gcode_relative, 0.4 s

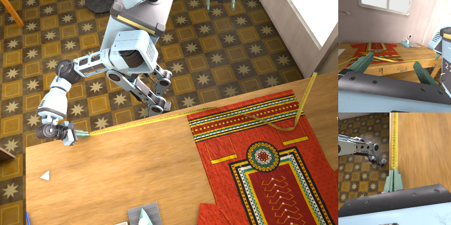R -146 -571 16, 52 37 -77, 58 -81 0, 2. L 416 111 289, 13 -99 -7, -99 -12 -12, 110. Camera 463 -1029 1319, -15 45 -88, 98 21 -6

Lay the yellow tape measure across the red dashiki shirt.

T1 G91 G1 X21.3 Y-2.9 Z47.3 A1.6 B-2.4 C-3.2 S0.0
